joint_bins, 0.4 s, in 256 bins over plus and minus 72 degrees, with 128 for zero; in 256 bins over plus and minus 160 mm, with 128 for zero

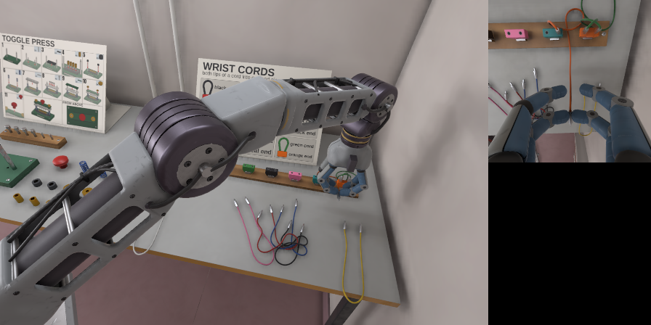R joints -3 54 47 -2 80 44, 1053 31 108, -1 -4 -100, 76 -65 2, 18, tips 18 -11 142, 18 23 146, -18 10 131, -18 -9 131. Torso joints 299. Camera 601 -259 622, 38 63 -67, 87 -49 3

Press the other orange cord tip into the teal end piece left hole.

126 102 164 125 83 144 36 128 128 128 128 128 128 128 128 128 128 128 128 128
